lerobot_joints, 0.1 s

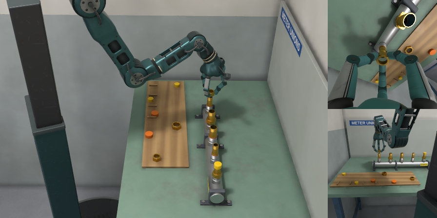R joints 1 19 98 -12 -79 -164, 538 -30 989, 0 0 -100, -94 33 0, 23, tips 0 -19 152, 18 11 152, -17 10 152. Torso joints 811. Base. Camera -158 -1288 1960, 29 75 -60, 93 -36 0
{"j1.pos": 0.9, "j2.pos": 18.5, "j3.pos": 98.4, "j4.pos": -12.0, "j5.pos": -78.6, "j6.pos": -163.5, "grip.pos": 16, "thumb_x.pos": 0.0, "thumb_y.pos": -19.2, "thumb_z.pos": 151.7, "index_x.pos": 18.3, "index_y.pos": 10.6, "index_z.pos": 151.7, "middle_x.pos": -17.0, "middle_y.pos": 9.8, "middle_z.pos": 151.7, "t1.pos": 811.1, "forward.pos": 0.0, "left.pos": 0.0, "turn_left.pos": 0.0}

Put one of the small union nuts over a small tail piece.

{"j1.pos": 0.8, "j2.pos": 18.2, "j3.pos": 97.1, "j4.pos": -12.1, "j5.pos": -77.0, "j6.pos": -163.0, "grip.pos": 6, "thumb_x.pos": 0.0, "thumb_y.pos": 4.9, "thumb_z.pos": 138.3, "index_x.pos": -11.1, "index_y.pos": -6.1, "index_z.pos": 131.3, "middle_x.pos": 12.5, "middle_y.pos": -6.9, "middle_z.pos": 130.2, "t1.pos": 811.1, "forward.pos": 0.2, "left.pos": 0.0, "turn_left.pos": 0.0}
